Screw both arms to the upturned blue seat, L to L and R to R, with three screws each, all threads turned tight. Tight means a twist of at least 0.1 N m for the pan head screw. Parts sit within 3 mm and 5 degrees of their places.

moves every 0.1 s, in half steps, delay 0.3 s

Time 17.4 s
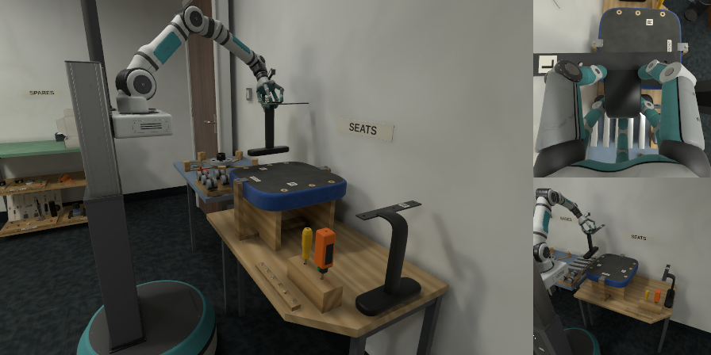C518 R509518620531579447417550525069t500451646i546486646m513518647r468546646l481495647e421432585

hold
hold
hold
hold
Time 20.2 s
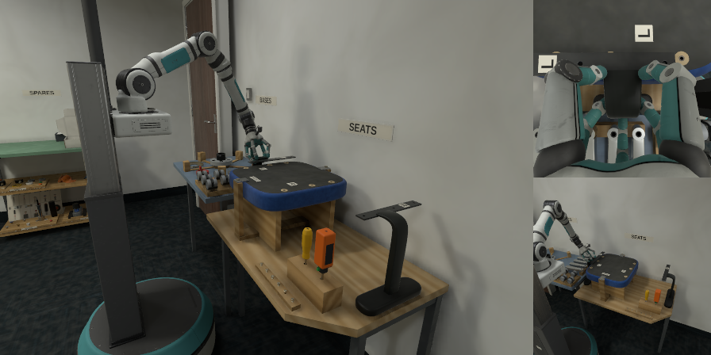C518 R495585605528579445418550529069t500452646i546487646m513519647r468546646l481495647e433453598

hold
R494496494
R491496489503500501500
R484496482
R478498474
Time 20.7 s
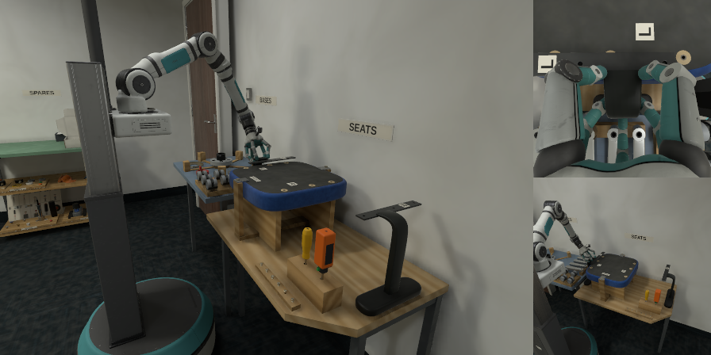C518 R495585605528579445418550529069t500452646i546487646m513519647r468546646l481495646e433453598

R475500469502500503500
R473500470
R479500475
R486502483503502501500i491501498l508503496
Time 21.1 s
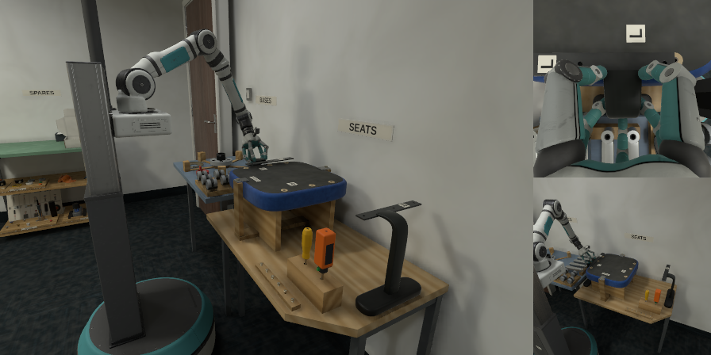C518 R491586601528579446418549529069t500452646i546487646m513519647r468546646l481495646e432451596

R493504493
R495504496
hold
hold
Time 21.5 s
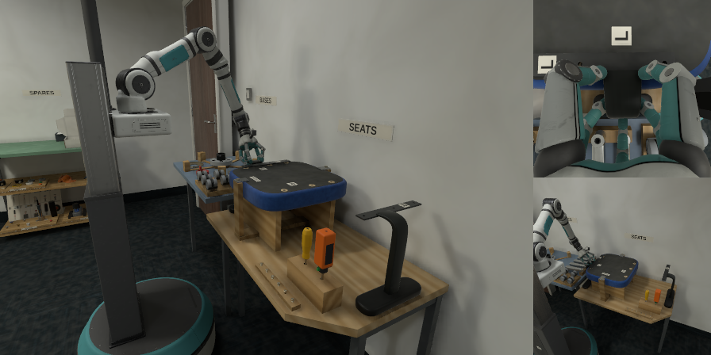C518 R487588597527580447418548531069t500452646i546487646m513519647r468546646l480495646e432449595

hold
R499492498
R501488497
R502490499
R502496499i492503499l509502496
R501500497500500500500
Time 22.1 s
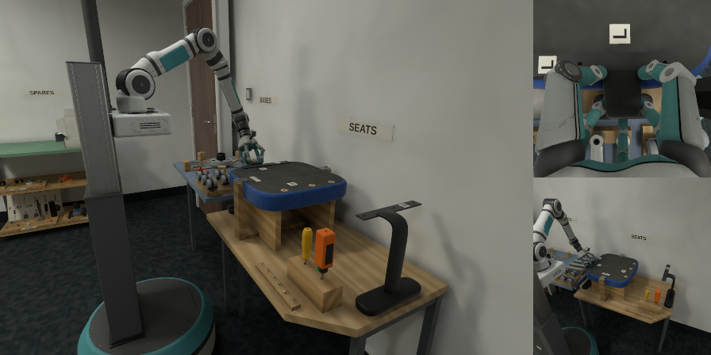C518 R487588597527580447418548531069t500452646i546487646m513519647r468546646l480495647e432449595

R499500498
hold
hold
hold
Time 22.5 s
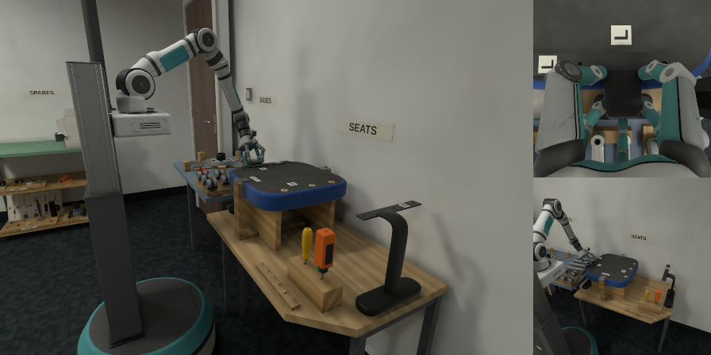C518 R488588597527580447418548531069t500452646i546487646m513519647r468546646l480495647e432450595

R499500496t500502500i494502499m497494497r504494500l507502497
Rt500501500i498501500m499498499r501498500l502501499
Rt500500499i500501500m500501500r500501500l499500500
Rt500499500i501500500m500501500
Rm500501500r499501500l499500500
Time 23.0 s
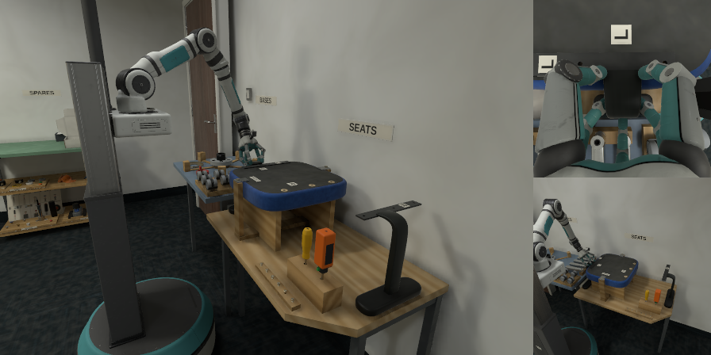C518 R488588596527580446418548530069t500452646i547487646m513518647r468546646l480495647e432450595

Rt500499500i501500500r499501500
Rt500497500i503499500m502503499r498503500l497500499
Rt500492500i507497500m505508499r495505500l491497499
Rt500489501i511495500m510514499r494507501l483494499
R499498498t500488501i510495501m512516500r493508501l480493500
Rt500489500i510496500m513517500r493508500l480493500
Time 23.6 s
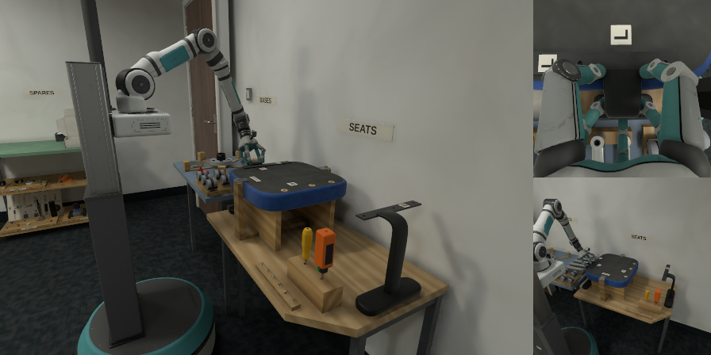C518 R488588596527580447418548531076t500448646i550486646m515521647r466549646l477494647e432450595

Rt500493500m511514500r495506500l483494500
Rt500497500i503499500m509512500r498503500l486495500
Rt500501500i500499500m507509500r499500500l488496500
Ri498500500r501498500l492497500
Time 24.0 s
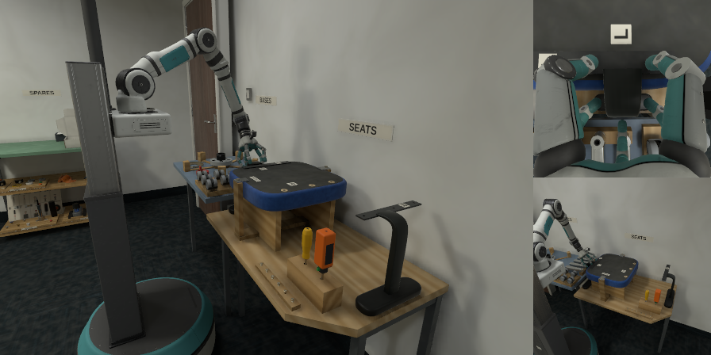C518 R487588597527580447418548531112t500433646i563480647m530542647r457559647l453485647e432450595

Rt500502500i497501500
Rt500503500i497501500r502498500
Rr502498500
Rt500503500r502497500
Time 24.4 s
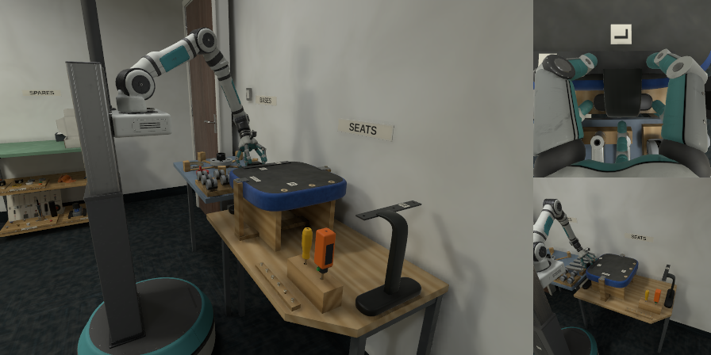C518 R488588597527580447418548531117t500435646i561480647m537550647r458558647l441481647e432450595

R497496499r502497500
R494484506
R489468517r502498500
R485446529502504499500r502498500
R481432534503510498500r502497500
R494430523509522496500r502497500
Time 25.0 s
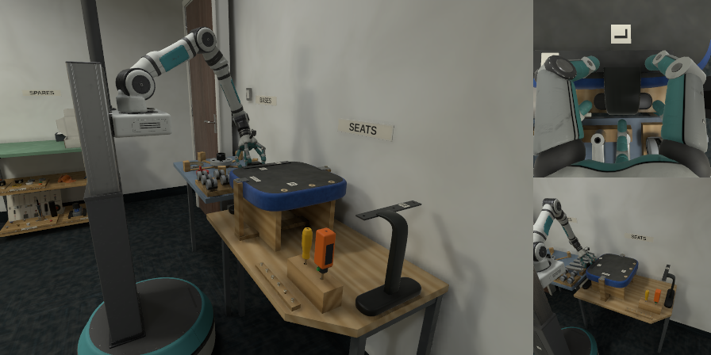C518 R487586598527580447418548531113t500437646i560480647m537550647r460555647l441481647e432449595

R508440505518538495500
R527450483526558492500
R539456468532572491500
R543458460537578490500
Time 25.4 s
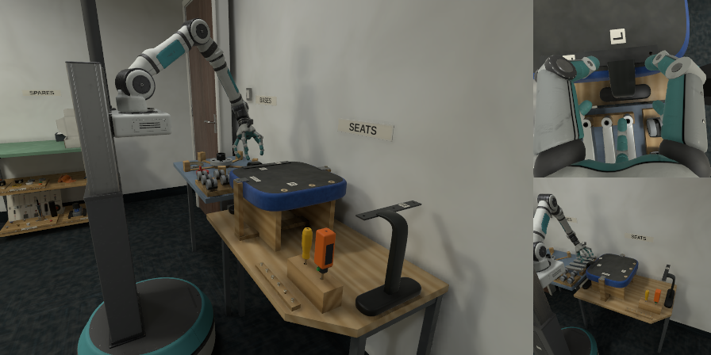C518 R485573604523582448423548543110t500437646i560480647m537550647r462552647l441481647e426442594

R542456458537580490500
R542458458534582490500
R545464459531584492500
R544472457529586498500
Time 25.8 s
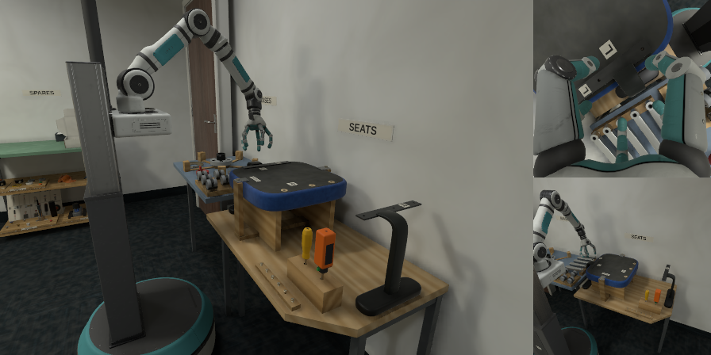C518 R493563597503594465468534589110t500437646i560480647m537550647r463551647l441481647e429434578

R545476456527586501500
R545482456522586507500
R544490457518586512500
R544498457516586518500
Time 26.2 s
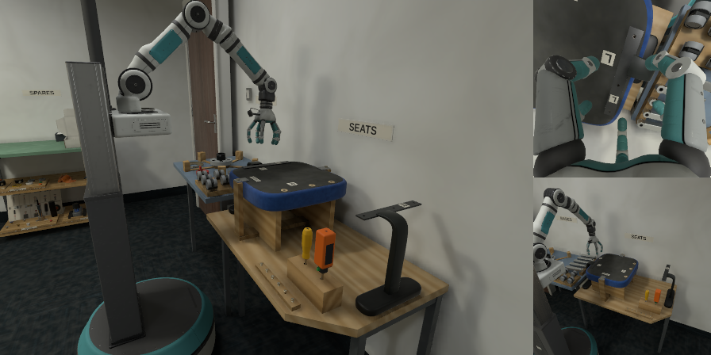C518 R501558590492599486522515596110t500437646i560480647m537550647r463551647l441481647e432432569

R544504457515584523500
R544512457514584529500
R542518458512582533500
R540520459511580536500
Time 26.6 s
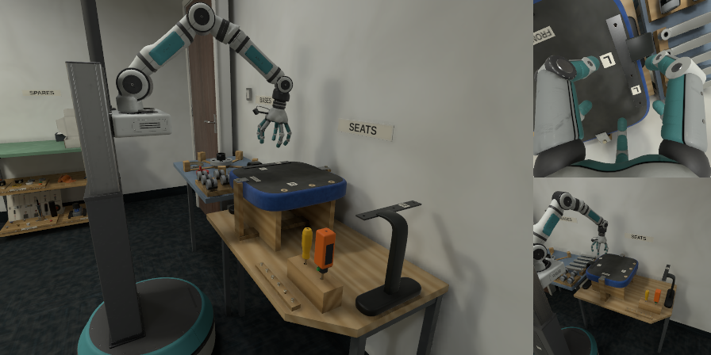C518 R511556582480598509575510565110t500437646i560480647m537550647r463551647l441481647e440436559

R539520460511580536500
R537520462511576536500
R533518466511570531500
R524512475508552523500
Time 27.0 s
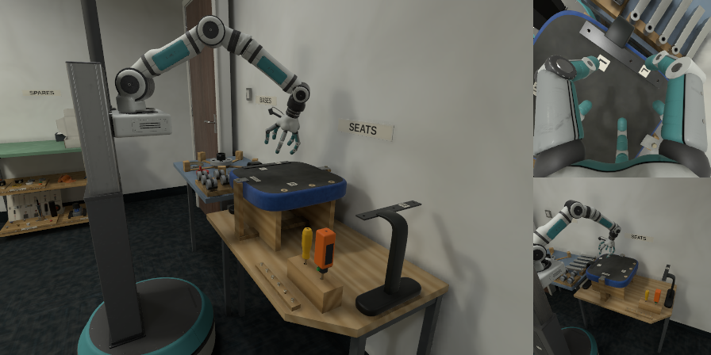C518 R520560574469589533595529512110t500437646i560480647m537550647r463551647l441481647e451449550

R513506484504532514500
R504502495502514506500
hold
R498498501
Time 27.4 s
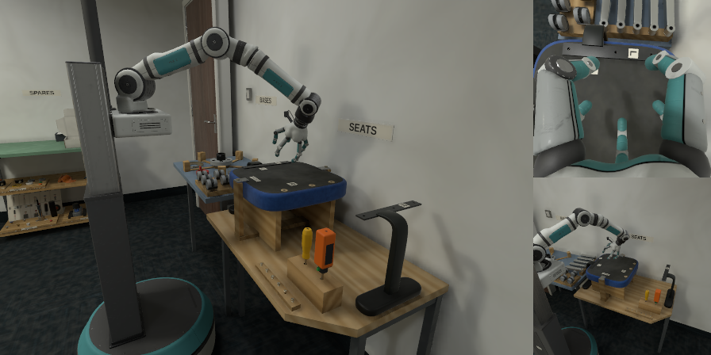C518 R527563568471579554582549472110t500437646i560480647m537550647r463551647l441481647e457461539

hold
hold
B500496500
B500490500
B500483500
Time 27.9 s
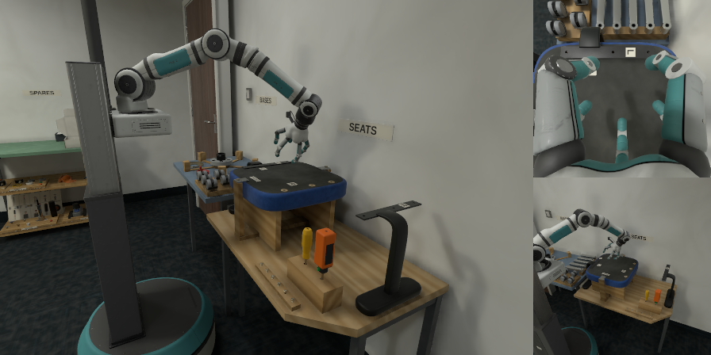C518 R527563568471579554582550471110t500437646i560480647m537550647r463551647l441481647e458461539

B500476500
B500469500
B500463500
B500458500
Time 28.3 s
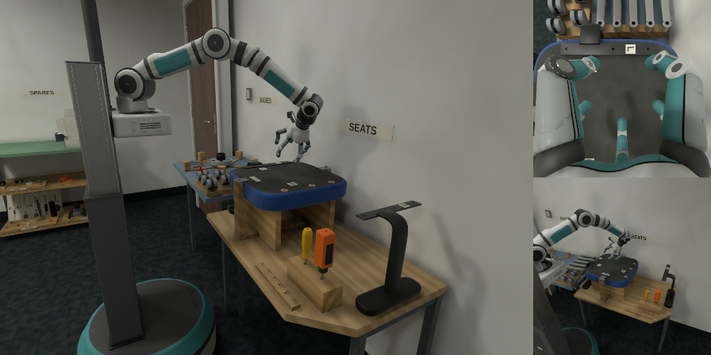C518 R528563565471579554582550471110t500437646i560480647m537550647r463551647l441481647e459461536

B500452500
B499447500
B499442500
B500438500
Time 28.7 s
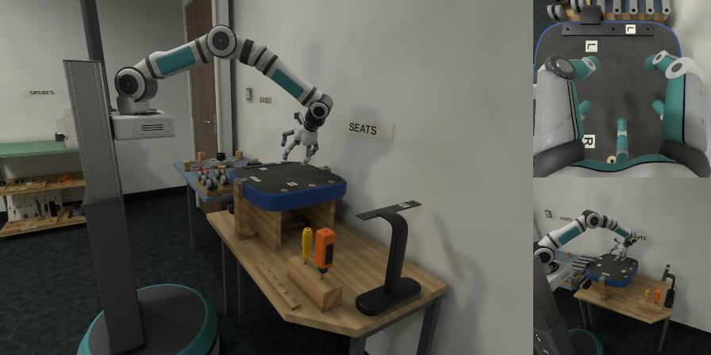C518 R537563549471579554582550471110t500437646i560480647m537550647r463551647l441481647e469461517

B500435500
B500432500
B499430500
B499428500
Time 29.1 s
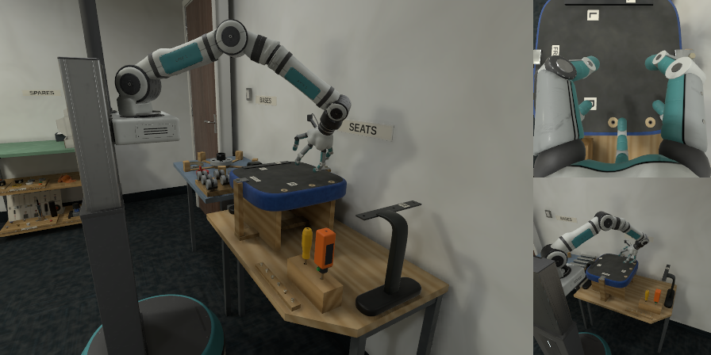C518 R547563529471579554582550471110t500437646i560480647m537550647r463551647l441481647e478461500

B499428500
B500427500
B500428500
B500429500
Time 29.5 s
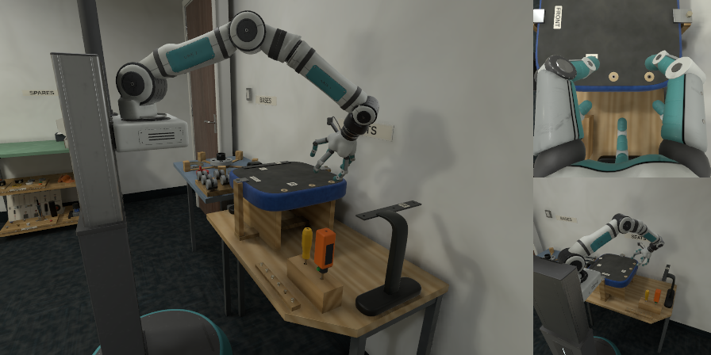C518 R562563499471579554582550471110t500437646i560480647m537550647r463551647l441481647e495461467

B500431499
B500433499
B500437500
B499441500
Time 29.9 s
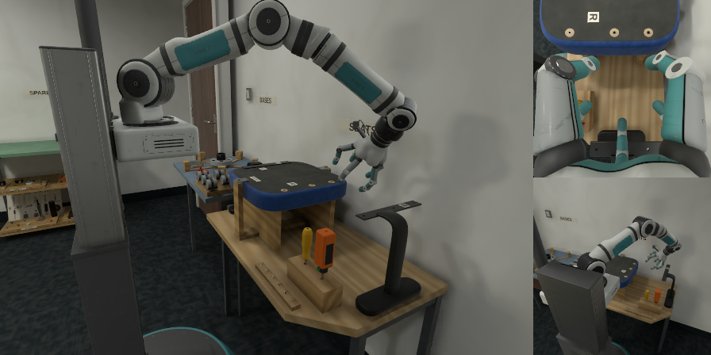C518 R577563472471579554582550471110t500437646i560480647m537550647r463551647l441481647e509461440

B499445500
B500450500
B500455500
B500461500
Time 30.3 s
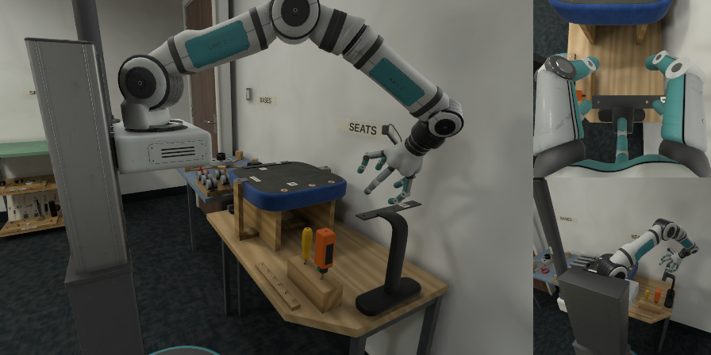C518 R588563450471579555582550471110t500437646i560480647m537550647r463551647l441481647e518461422

B500467500
B500473500
B500480500
B500487500
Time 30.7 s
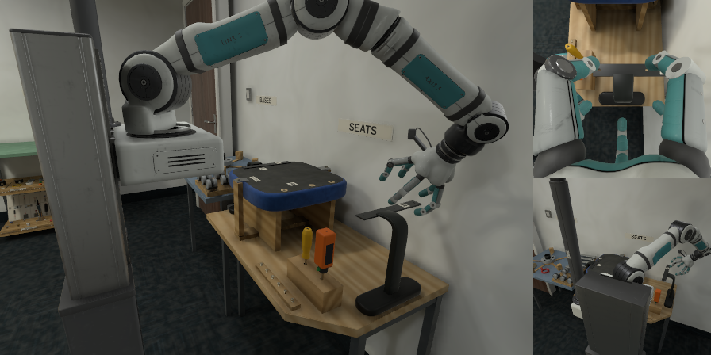C518 R598563431471579555582550471110t500437646i560480647m537550647r463551647l441481647e529461401

hold
hold
hold
hold
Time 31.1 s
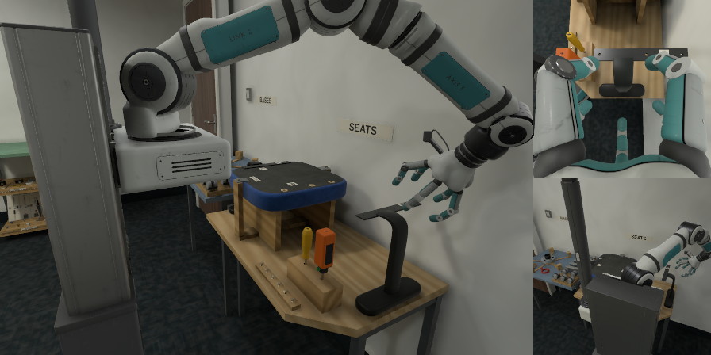C518 R601563425471579555582550471110t500437646i560480647m537550647r463551647l441481647e532461396

hold
hold
hold
hold
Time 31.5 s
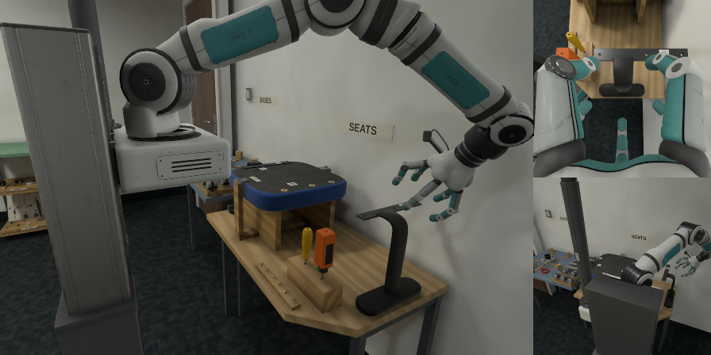C518 R601563425471579554582550471110t500437646i560480647m537550647r463551647l441481647e532461396

R494510506
R492524513
R488548522
R486564530
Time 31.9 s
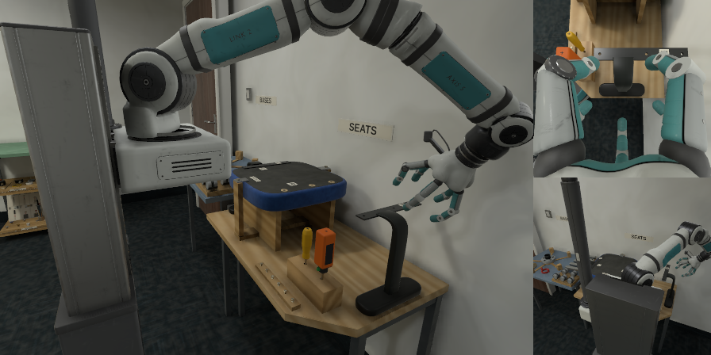C518 R601564425471579554582550471110t500437646i560480647m537550647r463551647l441481647e532461396

R482568535
R481560534
R480552532
R482546531
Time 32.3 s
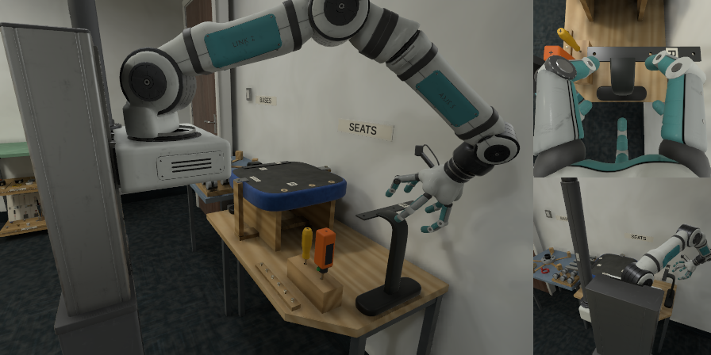C518 R599577431471579554582550471110t500437646i560480647m537550647r463551647l441481647e534467399

R485536524
R486524519
R492512510
hold
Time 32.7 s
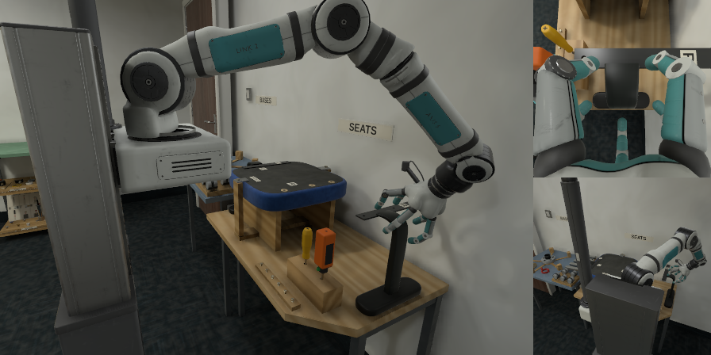C518 R595587437471579554582550471110t500437646i560480647m537550647r463551647l441481647e535471402

hold
hold
hold
hold
R497496502
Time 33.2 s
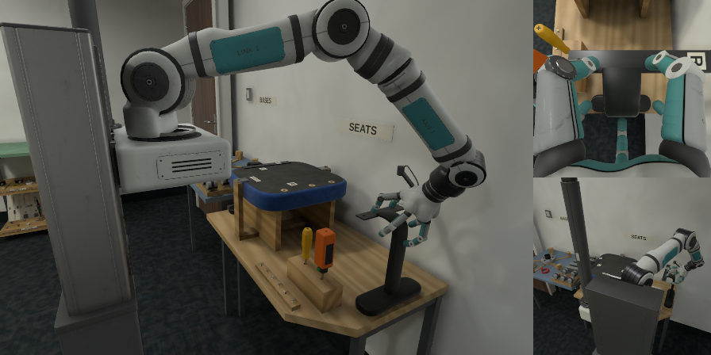C518 R594589439471579554582550471110t500437646i560480647m537550647r463551647l441481647e536472403

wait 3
Rt500503500i497501500m498497500r502497500l503501500
Rt500505500i495502500m497496500r503496500l505501500
Rm497496500r503496500
Rt500505500i495502500m497496500r503496500l505502500
Rt500505500i495501500m497496500r503496500l505502500
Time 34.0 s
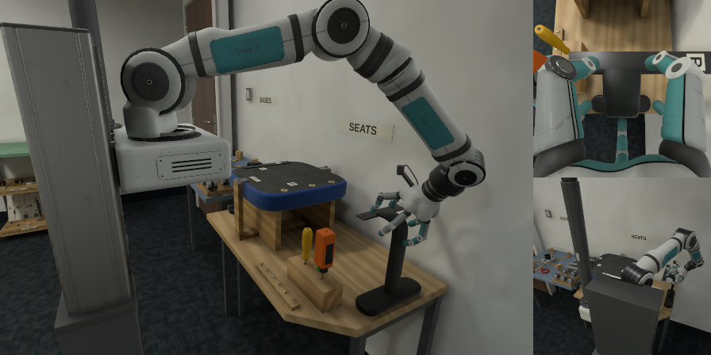C518 R594589439471579554582550471107t500439646i559481647m536549647r464550647l442481647e536472403

Rt500505500i495501500m497496500r503496500l505502500
Rt500505500i495501500m497496500r499500500l505501500
Rt500505500i495502500m497496500r499501500l505501500
Rt500505500i495502500m497496500l505502500
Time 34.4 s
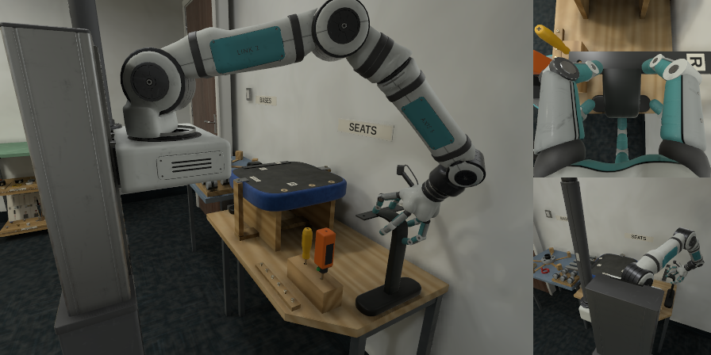C518 R594589439471579554582550471097t500445646i554483647m533545647r466547647l447483647e536472403

Rt500499500i495502500m497496500l505502500
Ri499500500m497496500l505502500
Rt500499500m497496500l505502500
Rm497496500l505502500
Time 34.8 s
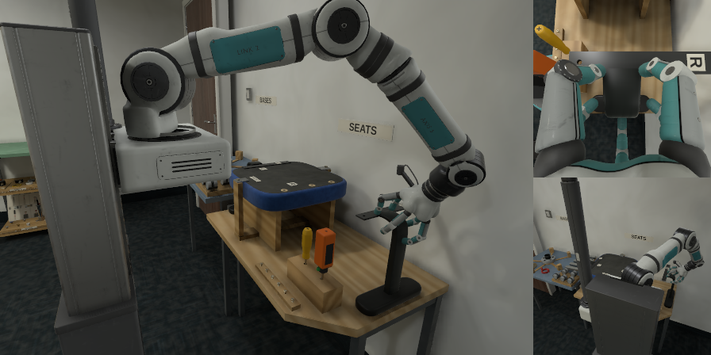C518 R594588439471579554582550471090t500450646i549484647m530540647r466547647l453484647e536472403

Rm497496500l505502500
Rm497496500l505501500
Rm497496500l505501500
Rm497496500l505501500
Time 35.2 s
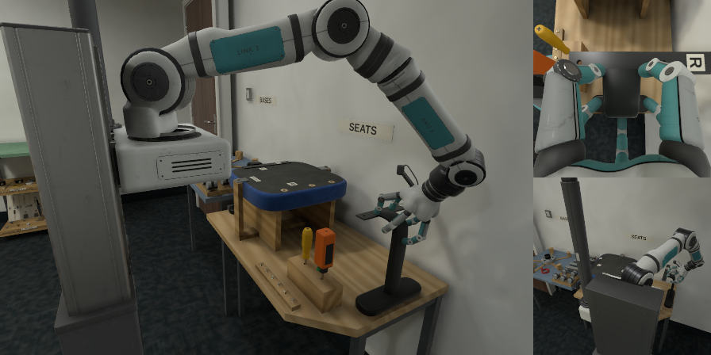C518 R594588439471579554582550471087t500448646i548484647m526536647r466547647l459487647e536472403

Rm497496500l505502500
Rm497496500l505502500
Rm497496500l505502500
Rm497496500l505502500
